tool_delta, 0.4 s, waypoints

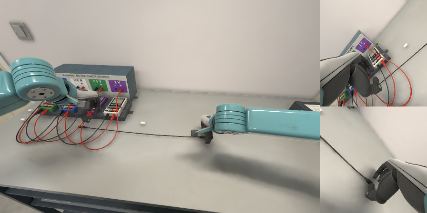R 186 413 330, 8 100 -1, 7 0 100, 10, tips 18 29 106, 18 65 108, 6 44 74. L -248 309 342, -9 100 1, -10 0 -100, 10, tips 17 -29 107, 18 -65 108, 6 -44 74. Base. Head 6 38. Camera 422, 0 61 79, 100 0 0

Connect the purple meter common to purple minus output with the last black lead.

R506500512500500501493t500505500i501494500m500500500 L500500500500500500499t500501500i500500500m500500500 B500500500
